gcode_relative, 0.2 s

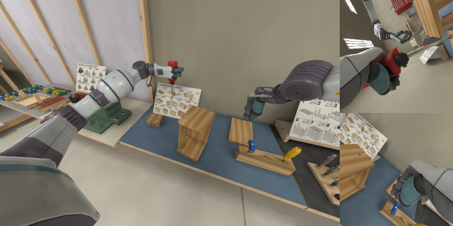R 750 -40 1115, 0 0 -100, 93 37 0, 0, tips 17 56 147, 31 54 152, 4 62 153. L 831 366 1249, 89 -45 -1, 45 88 -14, 0, tips 13 -57 141, 27 -38 131, 8 -44 97. Base. Head 33 36. Camera 193 48 1451, 68 44 -59, 54 -84 0

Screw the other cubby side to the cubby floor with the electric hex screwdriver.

T1 M100 (thumb) -2.7 -10.9 6.3
T1 M100 (index) 1.0 7.3 4.7
T1 M100 (middle) -1.1 4.2 2.8
T2 G91 G1 X-4.3 Y-30.9 Z26.8 A-0.1 B0.2 C-1.6 S0.0
